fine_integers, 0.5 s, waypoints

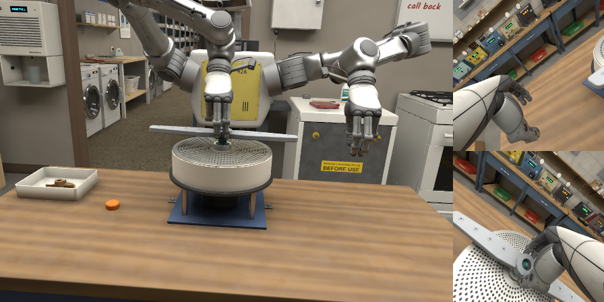R 556 3 1028, 0 0 -100, 100 0 0, 38, tips 13 18 134, 26 73 136, 7 72 136, -11 47 60. L 581 326 1016, 0 0 -100, -100 0 0, 58, tips 13 -14 134, 25 -88 136, 7 -88 136, -11 -43 71. Base. Camera 1382 57 1245, -95 -5 -31, -6 100 4
55550,324,102777,-22169,-22211,-3,3814,1326,1832,13430,2592,7308,13559,693,7225,13567,-1108,4673,6045,58068,32562,101562,22161,-22205,-24,5766,1257,-1385,13390,2516,-8764,13577,678,-8776,13582,-1070,-4325,7133,0,0,0

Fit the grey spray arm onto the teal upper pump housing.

55504,258,101324,-22287,-22137,133,2352,1575,5627,12330,2303,5321,12939,568,5342,12752,-1106,4613,6054,58056,32557,101565,22098,-22288,40,5738,1246,-1417,13387,2517,-8747,13576,675,-8783,13579,-1071,-4358,7061,-45,20,8
